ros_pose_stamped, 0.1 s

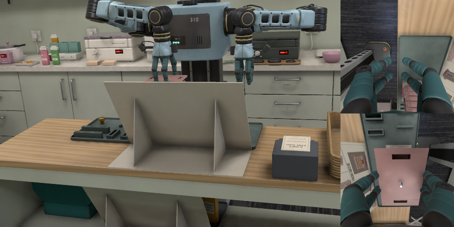R 431 -1 204, 0 0 -100, -100 0 0, 85, tips 18 -43 130, 19 58 131, -19 58 131, -19 -43 131. L 334 270 176, 0 0 -100, 100 0 0, 19, tips 19 18 131, 19 -18 131, -19 -17 131, -19 17 131. Base. Camera 1896 513 555, -90 -31 -30, -30 95 -7
right_pose: {position: {x: 0.4306, y: -0.0014, z: 0.2041}, orientation: {x: -0.706, y: 0.708, z: 0.001, w: 0.002}}
right_gripper: {position: 0.0848}
right_thumb: {thumb_x: 0.0185, thumb_y: -0.0428, thumb_z: 0.1304}
right_index: {index_x: 0.0186, index_y: 0.0582, index_z: 0.1308}
right_middle: {middle_x: -0.0186, middle_y: 0.0582, middle_z: 0.1312}
right_ring: {ring_x: -0.0186, ring_y: -0.0431, ring_z: 0.1311}
left_pose: {position: {x: 0.3339, y: 0.2704, z: 0.1757}, orientation: {x: -0.708, y: -0.706, z: 0.000, w: 0.000}}
left_gripper: {position: 0.0195}
left_thumb: {thumb_x: 0.0186, thumb_y: 0.0179, thumb_z: 0.1306}
left_index: {index_x: 0.0186, index_y: -0.0178, index_z: 0.1313}
left_middle: {middle_x: -0.0186, middle_y: -0.0171, middle_z: 0.1307}
left_ring: {ring_x: -0.0186, ring_y: 0.0172, ring_z: 0.1309}
base: {forward: 0.0000, left: 0.0000, turn_left: 0.000}

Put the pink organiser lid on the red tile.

right_pose: {position: {x: 0.4313, y: -0.0021, z: 0.1985}, orientation: {x: -0.706, y: 0.709, z: 0.001, w: 0.003}}
right_gripper: {position: 0.0703}
right_thumb: {thumb_x: 0.0185, thumb_y: -0.0077, thumb_z: 0.1222}
right_index: {index_x: 0.0186, index_y: -0.0010, index_z: 0.1226}
right_middle: {middle_x: -0.0186, middle_y: 0.0001, middle_z: 0.1240}
right_ring: {ring_x: -0.0186, ring_y: 0.0088, ring_z: 0.1130}
left_pose: {position: {x: 0.3340, y: 0.2705, z: 0.1756}, orientation: {x: -0.708, y: -0.706, z: -0.001, w: 0.001}}
left_gripper: {position: 0.0197}
left_thumb: {thumb_x: 0.0186, thumb_y: 0.0182, thumb_z: 0.1307}
left_index: {index_x: 0.0186, index_y: -0.0177, index_z: 0.1313}
left_middle: {middle_x: -0.0186, middle_y: -0.0167, middle_z: 0.1308}
left_ring: {ring_x: -0.0186, ring_y: 0.0173, ring_z: 0.1309}
base: {forward: -0.0002, left: 0.0000, turn_left: 0.000}
